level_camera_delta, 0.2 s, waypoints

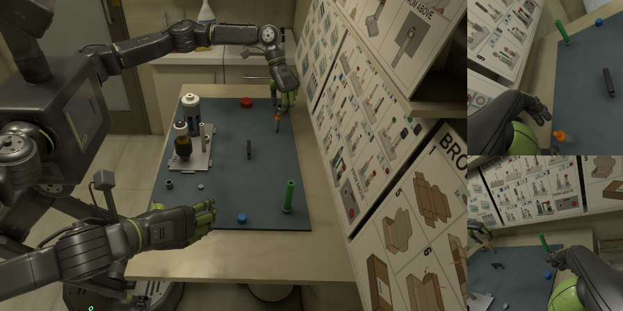R -107 494 398, 1 57 82, 100 1 -2, 96, tips 15 -12 123, 21 106 124, 4 106 125, -13 107 122, -28 104 102. L 150 560 867, 0 100 0, -46 0 89, 37, tips 15 -21 124, 24 -73 125, 6 -73 125, -10 -40 66, -21 -39 60. Base. Camera 674, 0 67 74, 100 0 0

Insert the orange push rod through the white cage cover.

R500500500t500500500 L500503499500500500492t500496500i500505500m500505500r500500500l500500499 B500500500
